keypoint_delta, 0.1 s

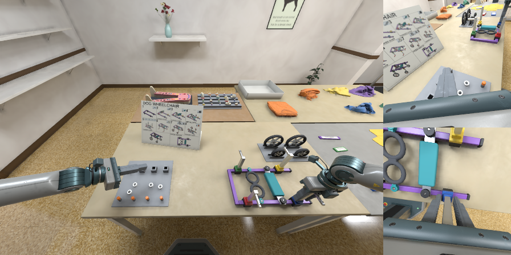R 512 645 213, 0 100 -1, 100 0 1, 36. L -234 569 328, 72 50 48, 56 0 -83, 0. Base. Head 0 43. Camera 710, 0 68 73, 100 0 0

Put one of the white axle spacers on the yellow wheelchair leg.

R499477500 L500500500500500500500500500 B500500500
